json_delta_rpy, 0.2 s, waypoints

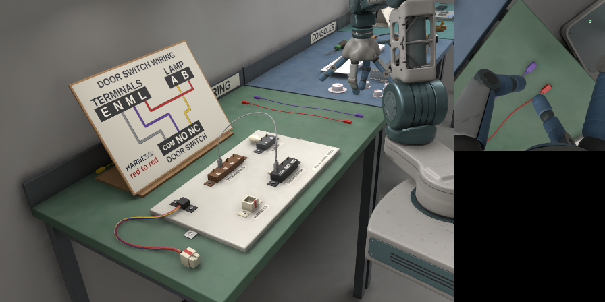R 471 -323 99, -1 0 -100, -15 99 0, 20, tips 0 -20 158, 124 0 138, 0 20 157, -124 0 138. Base. Camera -187 862 601, 65 -60 -47, -70 -71 -8

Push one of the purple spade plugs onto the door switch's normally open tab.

{"arm": {"position": {"x": -0.2, "y": 0.9, "z": -33.1}, "rotation": {"roll": -0.4, "pitch": -0.1, "yaw": 0.2}, "index": {"index_x": -1.0, "index_y": 0.0, "index_z": 0.8}, "middle": {"middle_x": 0.0, "middle_y": 0.5, "middle_z": 0.1}, "ring": {"ring_x": 0.8, "ring_y": 0.0, "ring_z": 0.5}}}
